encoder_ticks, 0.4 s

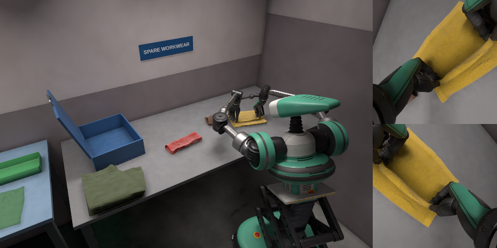R joints 121 22 -94 69 -88 84 -141, 641 -73 29, -44 -5 -90, 89 12 -44, 0, tips 16 39 125, 22 51 126, 5 51 125, -13 47 122, -27 48 109. L joints 116 26 -87 70 86 -88 35, 644 103 27, -44 7 -90, -89 13 44, 0, tips 14 -39 125, 21 -53 126, 4 -53 126, -12 -47 121, -28 -49 109. Torso joints 90. Base. Camera -775 738 1003, 82 -15 -55, -21 -98 -4
3421,2303,975,2830,1047,3008,444,0,16,39,125,22,51,126,5,51,125,-13,47,122,-27,48,109,3368,2345,1055,2842,3030,1048,2449,0,14,-39,125,21,-53,126,4,-53,126,-12,-47,121,-28,-49,109,90,0,0,2048

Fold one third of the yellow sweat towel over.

3436,2350,954,2920,1011,2945,493,22,15,22,124,21,69,125,4,67,125,-14,75,124,-28,76,110,3366,2390,1054,2930,2984,1098,2496,24,15,-22,124,21,-71,125,4,-72,126,-14,-73,123,-28,-72,110,91,0,0,2048
